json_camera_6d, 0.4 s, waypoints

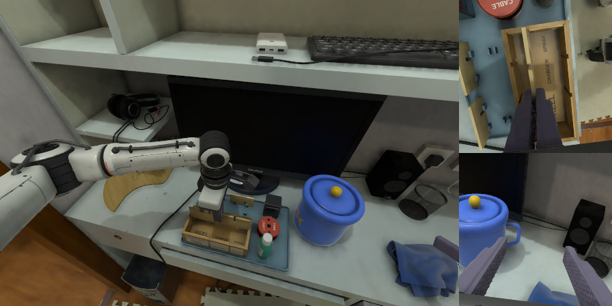R 465 176 373, -13 -29 95, 99 -9 10, 81. L -31 186 553, -1 74 67, -24 65 -72, 4. Base. Head 14 42. Camera 605, 0 -74 -67
{"right": {"position": [0.465, 0.176, 0.373], "rotation": [-0.059, -0.953, -0.299, 0.990, -0.094, 0.104], "gripper": 0.081}, "left": {"position": [-0.031, 0.186, 0.553], "rotation": [0.971, 0.164, -0.175, -0.239, 0.647, -0.724], "gripper": 0.004}, "base": [0.000, 0.000, 0.000], "head": [0.244, 0.733]}

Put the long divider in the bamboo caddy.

{"right": {"position": [0.465, 0.176, 0.373], "rotation": [-0.059, -0.953, -0.299, 0.990, -0.094, 0.104], "gripper": 0.081}, "left": {"position": [-0.032, 0.206, 0.572], "rotation": [0.971, 0.164, -0.175, -0.239, 0.647, -0.724], "gripper": 0.000}, "base": [0.000, 0.000, 0.000], "head": [0.245, 0.733]}
